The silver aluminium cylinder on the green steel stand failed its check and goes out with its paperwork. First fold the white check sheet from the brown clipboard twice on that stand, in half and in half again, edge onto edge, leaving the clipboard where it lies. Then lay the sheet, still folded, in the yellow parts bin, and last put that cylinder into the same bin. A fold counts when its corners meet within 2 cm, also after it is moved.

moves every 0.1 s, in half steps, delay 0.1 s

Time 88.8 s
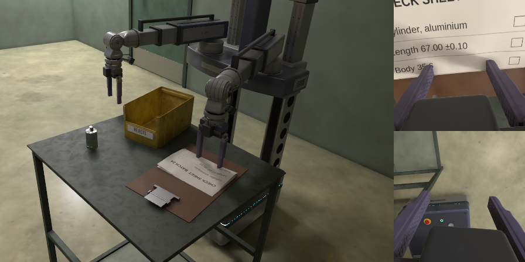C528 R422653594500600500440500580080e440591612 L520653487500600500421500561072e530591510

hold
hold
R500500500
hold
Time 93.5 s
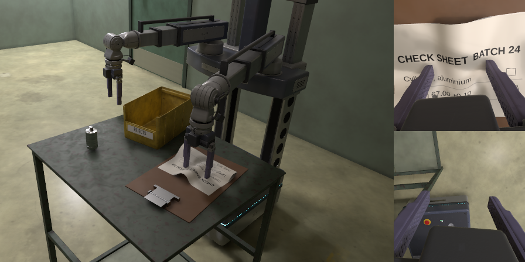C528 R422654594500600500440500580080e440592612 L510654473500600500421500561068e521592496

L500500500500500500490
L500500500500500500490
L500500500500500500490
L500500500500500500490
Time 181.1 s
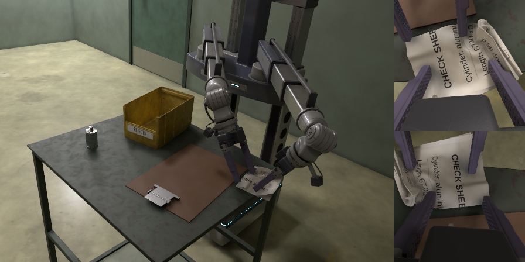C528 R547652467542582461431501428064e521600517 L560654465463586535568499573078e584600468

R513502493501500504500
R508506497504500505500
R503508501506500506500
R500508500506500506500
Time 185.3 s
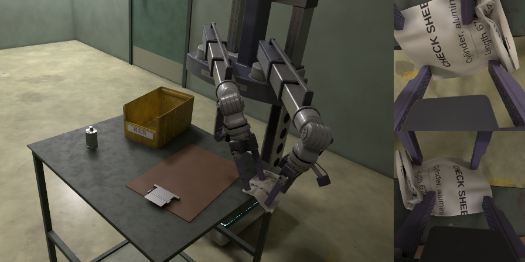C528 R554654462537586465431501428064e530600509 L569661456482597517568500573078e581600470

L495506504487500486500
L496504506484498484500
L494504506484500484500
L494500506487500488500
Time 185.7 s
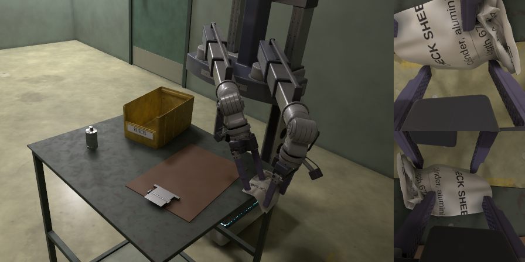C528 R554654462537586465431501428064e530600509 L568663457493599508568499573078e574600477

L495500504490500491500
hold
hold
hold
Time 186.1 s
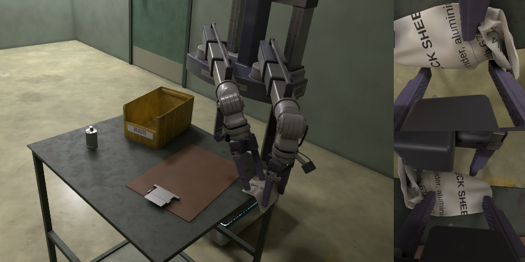C528 R554654462537586465431501428064e530600509 L568663457500600500569500572078e570600482

L501498497506498506500
L507496491510498511500
L517494481517498517500
L521490476520500521500
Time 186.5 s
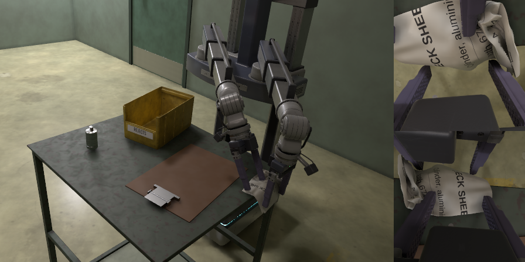C528 R554654462537586465431501428064e530600509 L568663457496600504569500573078e573600479

L524486472521500524500
L523482475521500524500
L522478478523500524500
L521476480522500522500
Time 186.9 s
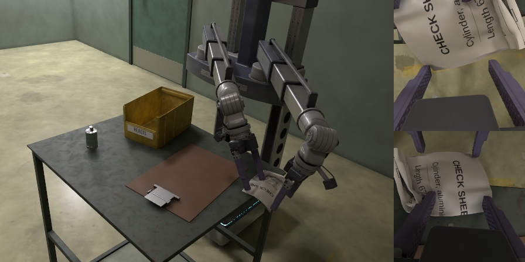C528 R554654462537586465431500428064e530600509 L573661452480596518568500573078e585600465

L517476483517500519500
L512482487513500512500
L506488494506500506500
hold
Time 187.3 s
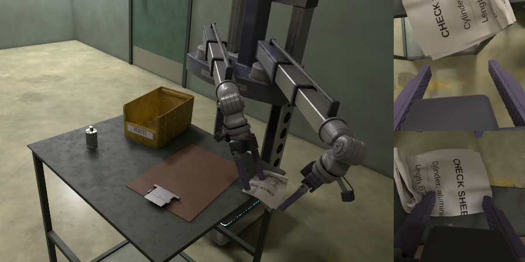C528 R554654462537586465431500428064e530600509 L577656448468590531569500573078e596600454

L498498501500500500500
hold
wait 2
R499500503
R499500509
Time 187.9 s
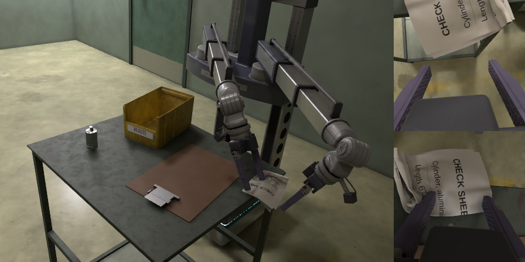C528 R554654462537586465431500428064e530600509 L577656448467589532568500573078e597600453

R495500517
R493500522
R492500524
R492500524
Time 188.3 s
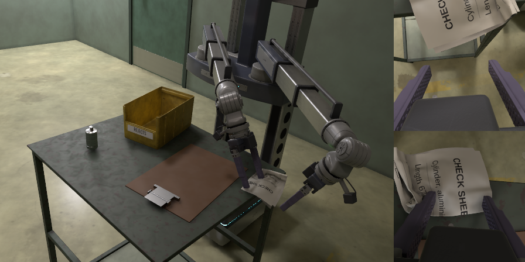C528 R553654465537586465431500428064e529600511 L577656448467589532569500573078e596600453

R492500524
R493500522 L500496500
R494500519
R495500517
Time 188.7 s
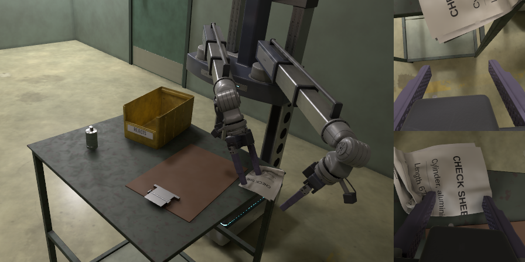C528 R552654469537586465431500428064e528600516 L577656447467589532569500573078e596600453

hold
R498500505
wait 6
R499496503 L498492501
R499482503e501484497 L498480501e500484500
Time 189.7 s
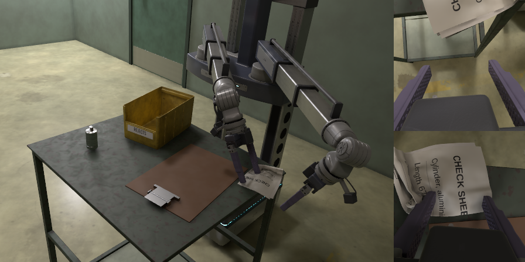C528 R552654470537586465431500428064e527600517 L577656447467589532569500573078e597600453

R499466503e501468497 L498464501e500468500
R499458503e501460497 L499456503e500460500
R499464503e501468497 L499462503e502468499
hold
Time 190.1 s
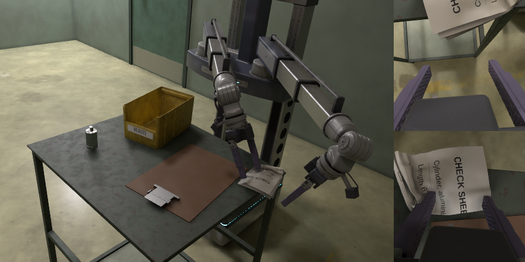C528 R551649470537586465431501428064e527595517 L577651447467589532569500573078e596595453

hold
R500498500
hold
hold
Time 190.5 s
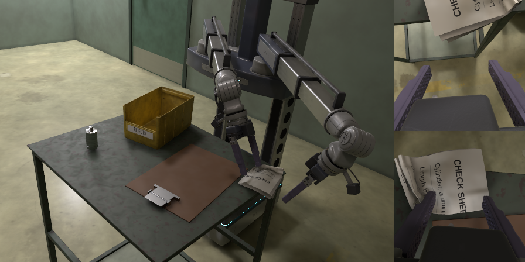C528 R551647470537586465431501428064e527593517 L577649447467589532568500573078e596593453

hold
R509496497501498502497
R518498490501498502493
R530498483
R533496480500500500491
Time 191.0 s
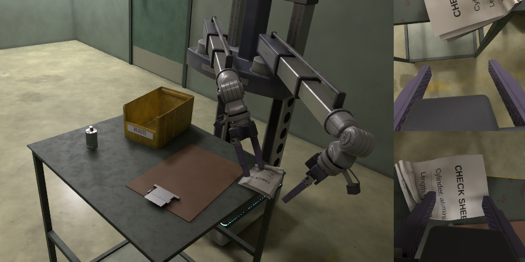C528 R554647469537587466432500427059e529593516 L577649447467589532568500573078e596593453

R529496481
R523496486
R513496493
hold
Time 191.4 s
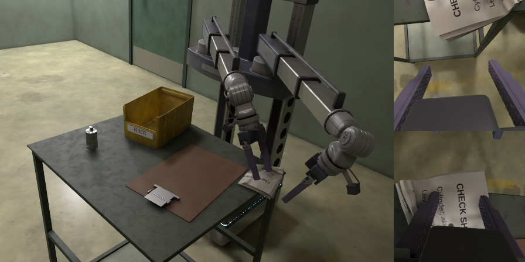C528 R560647465537587466432500427054e535593512 L577649447467589532569500573078e596593453

hold
L501496502
R500506500e502510499 L501504502e502510499
R500520500e502524499 L501518502e502524499
R501530502e502534499 L499530503e502534499
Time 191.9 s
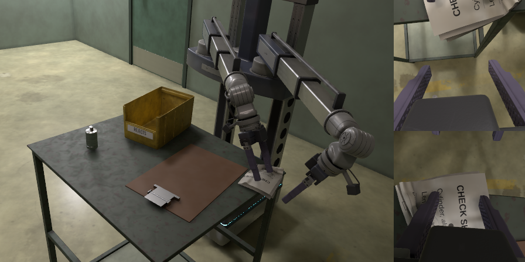C528 R560648465537587466432500427054e535593511 L577650447467589532569500573078e596593453

R499526503e503530501 L498526501e502530499
R499512503e502516499 Le501516497
Re502504499
hold
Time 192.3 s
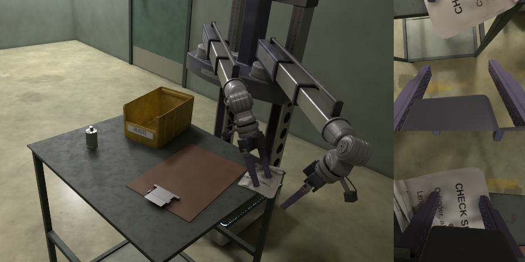C528 R560653465537587466432500427054e535599511 L577655447467589532568500573078e596599453

L501496502
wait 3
L499498503
R500500500 L499500503
R500504500 L498502501
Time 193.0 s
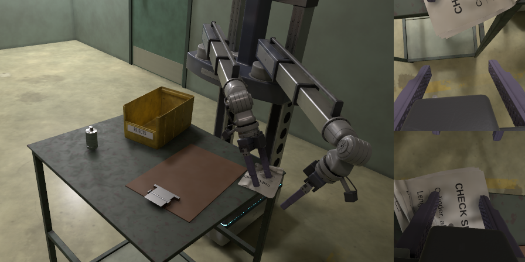C528 R560653465537587466432500427054e535599511 L577655447467589531568500573078e596599453

R499504503 L500502500
R499502503 L501500502
R500496500 L499494503
L498494501
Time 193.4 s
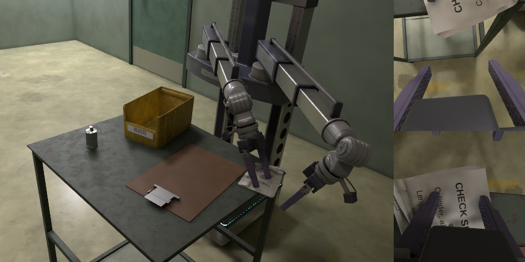C528 R560654465537586466431501427054e535600511 L577656448467589532569500573078e596600453

R500496500
hold
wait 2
R499498503 L499498503
R499500503
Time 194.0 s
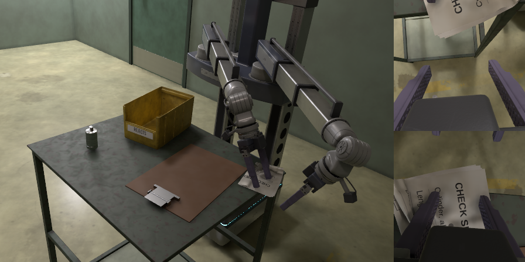C528 R560654465537587466432500427054e535599511 L577656447467589532569500573078e596599453

hold
L500498500
hold
hold
R500498500
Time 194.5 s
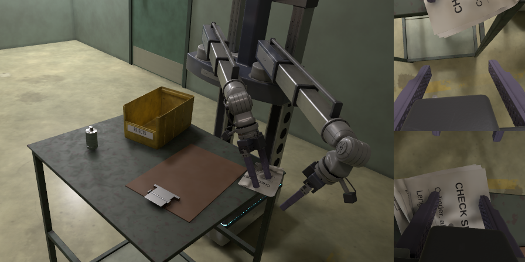C528 R560654465537586466431501427054e535600511 L577656447467589531569500573078e596600453

L501496502500498500491
L506494506501488502500
L515490512504474505473
L522486522505458509500
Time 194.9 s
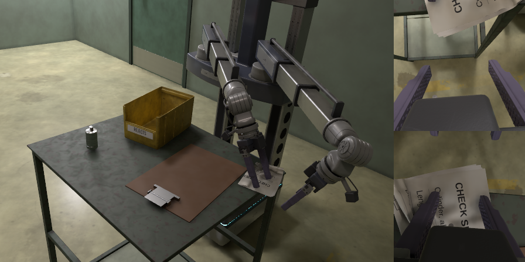C528 R560654465537586466432501427054e535600511 L578655448464588530564500577078e598600454

L527482529507446513462
L525478534507440514500
L521476535505440515468
L514476535503442516500
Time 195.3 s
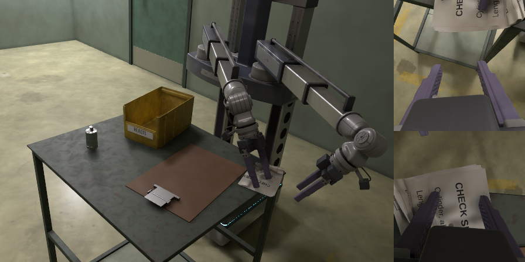C528 R560654465537586466432501427054e535600511 L583652454447583517531500595044e611600466

L510474535502442516477
L506474534502444516500
L502472537500444517489
L498474537497446516500
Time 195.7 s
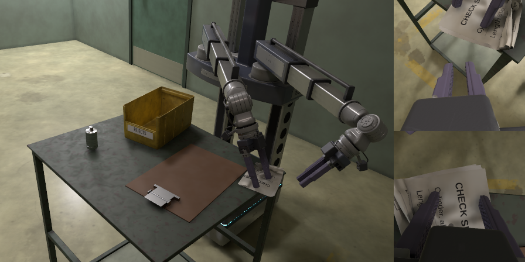C528 R560654465537586466432501427054e535600511 L585648461435576493489500599012e619600487

L495474534495446515497
L490476531496448512500
L487480530495448510495
L482484527496448506500
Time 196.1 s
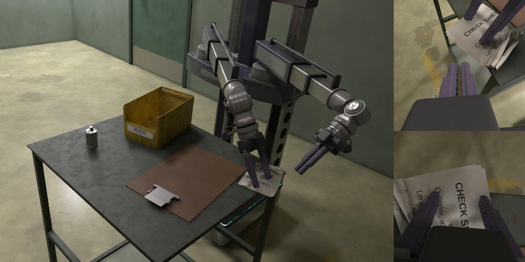C528 R560654465537586466432501427054e535600511 L584643468436569466453500588000e618600511

L475488526497448503500
L467496522498450501500
L464500517502452499500
L460508514505452496500
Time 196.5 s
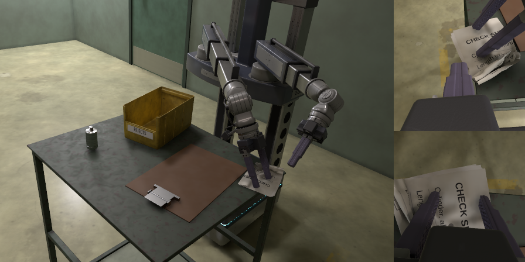C528 R560654465537586466432500427054e535600511 L579642473452567444424500565000e607600531

L462514511509454495500
L470522506514466493500
L482528502518480492500
L493526505518490492500
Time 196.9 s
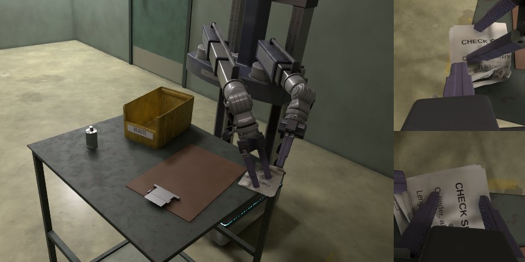C528 R560654465537586466432500427054e535600511 L572646475471573438409500542000e590600539

L500520513514496493500
L506514517511500496500
L506512517509502497500
L505512513511500494500
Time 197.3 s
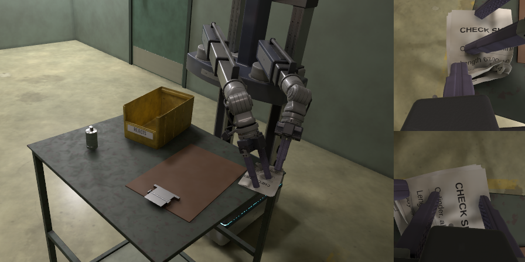C528 R560654465537586466432501427054e535600511 L573650477476580445408500539000e587600537

L502514512513500493500
L501514508511500496500
L502510506511500496500
L499506504
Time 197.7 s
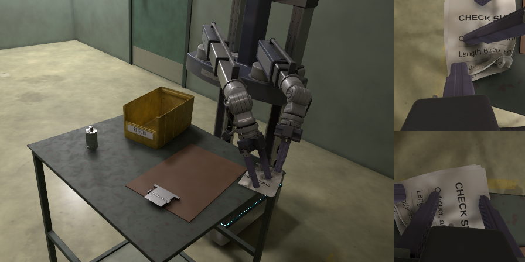C528 R560654465537586466431500427054e535600511 L573653479479585451408500539000e586600535

hold
hold
hold
R500498506500504500500 L501498504500504500500
R500498513500506500500 L505498509500508500500
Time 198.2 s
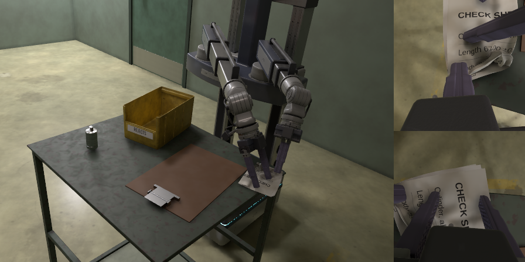C528 R560654465537586466431500427054e535600511 L573654479479586453408500539000e586600534

R503498520500510500500 L508498516499512498500
R503498527500514500500 L511498519499514498500
R502498531501518502500 L512498521500516500500
R502498531501518502500 L513494519499518503510
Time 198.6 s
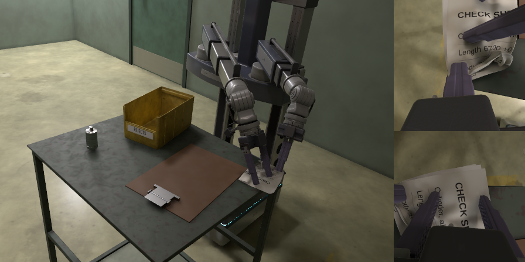C528 R561654469534586463426501433054e537600516 L575654482476586454412500547000e589600535

R504498528500516500500 L516478509486524509506
R504498524500512500500 L520460497474530517511
R503498522500512500500 L530456488474536517500
R502498523501512502500 L535464479482542515523
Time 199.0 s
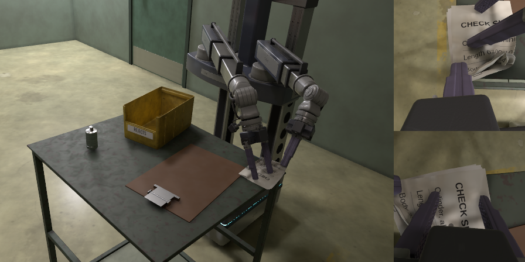C528 R562654474530586459419501441054e540600524 L579649483460578451422499563001e598600538

R502498525501514502500 L536476475491546510500
R502498525500514500500 L533484474494546506532
R504498524502512499500 L528492471496548501500
R503498522502512499500 L521500469499550498529
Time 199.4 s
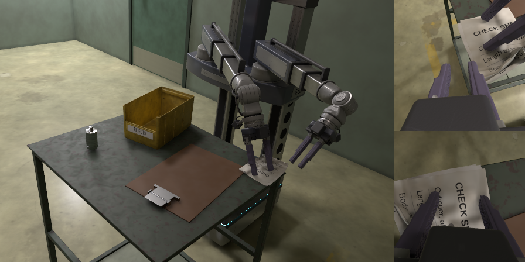C528 R562654479526586457414501449054e543600530 L587645478441571462446500584028e615600528

R502498518501510502500 L512506466502552495500
R501498515501506502500 L505510465504552492526
L498514463502552489500
R499498503502502499500 L496516463502550487517
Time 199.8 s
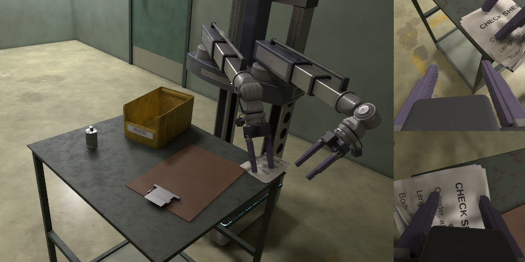C528 R563654482523586455411500454054e545600535 L589646471434574487481500598064e623600506

L495512468500542489500
L496508476501532491500
L495504487500518494500
hold
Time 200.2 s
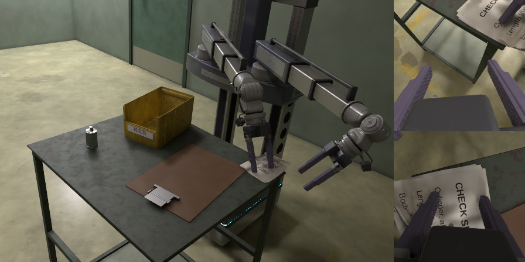C528 R563654482523586455411501455054e545600535 L588649464438578505509500600076e622600487

R501498502
hold
hold
R499494503 L500492500
R499480503e502482499 L500478500e502482499
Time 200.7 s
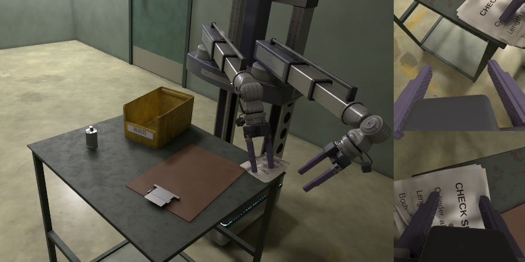C528 R563654482523586455411501455054e545600535 L588649464439579506509500600076e621600485

R500462500e502466499 L501462502e502466499
R500452500e502456499 L499450503e502456499
R498452501e502454499 L499450503e502454499
R498462501e500466500 L498460501e502466499
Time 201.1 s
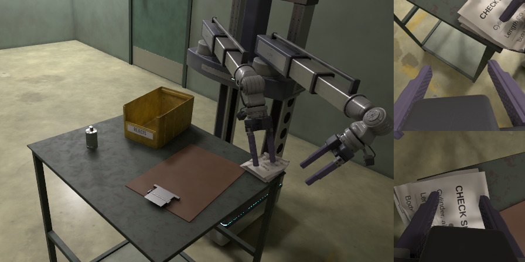C528 R563647482523587456411501455054e545594535 L589642464439579506509500600076e621594485

R498480501
hold
hold
hold
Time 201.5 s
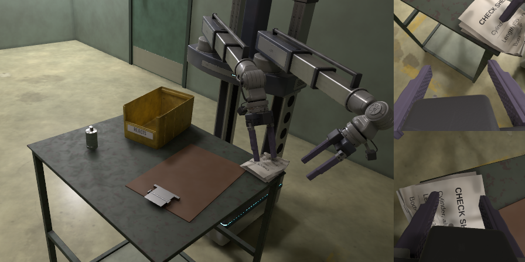C528 R563644482523587456411501455054e545589534 L589639464439579506509500600076e621589485

L499496503500500500500
hold
R499496503498494501500
R500496506498482501500
R500496506498474501500
R500498506500472500500
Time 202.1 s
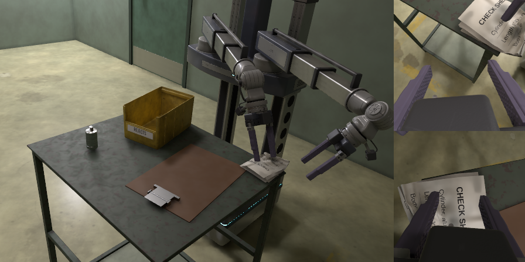C528 R563644482526586457415500448054e544589535 L588639464439579506509500600076e621589485

R500498506500478500500
R501498504500488500500
hold
hold
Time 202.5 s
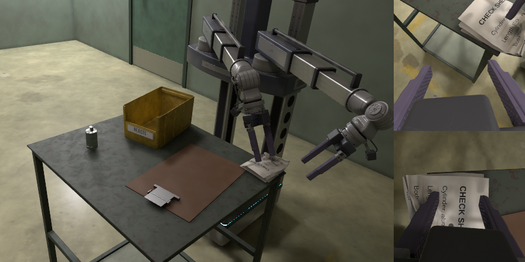C528 R564644483531587461422500437054e541589533 L589639464439579506509500600076e621589485

R498496501
R498498501
R498508501e500510500 L498506501e501510497
R499524503e502526499 L500522500e501526497
R499538503e502540499 L500538500e502540499
R498542501e500544500 L498542501e502544499
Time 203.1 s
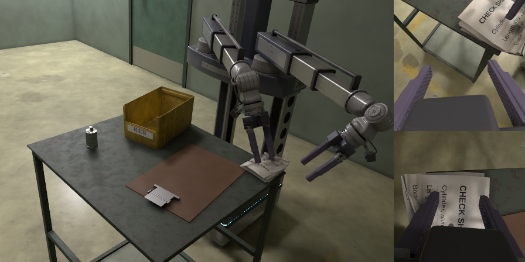C528 R564646483531587461422500437054e541592533 L588641464439579506509500600076e621592485

R500534500e502538499 L499534503e500538500
R498518501e502522499 L499516503e502522499
hold
hold
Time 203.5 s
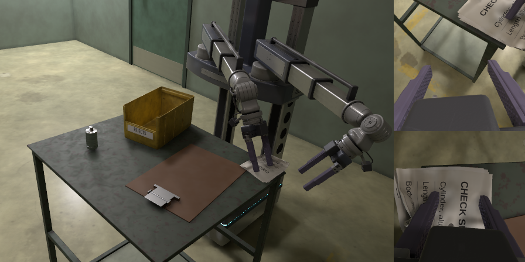C528 R564653483531586461422500438054e541599533 L588649464439579506509500600076e621599485

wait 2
L498498501
R501500502
R501502502 L498500501
R498504501 L500502500
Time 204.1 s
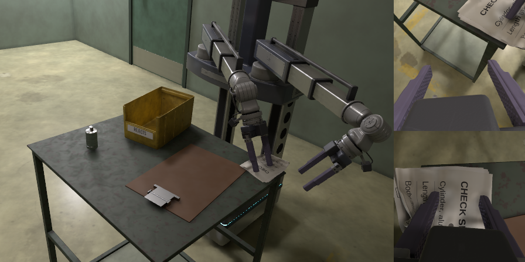C528 R564653483531587461422500438054e541599533 L588649464439579506509500600076e621599485

R498504501 L500502500
R500496500 L498494501
hold
hold
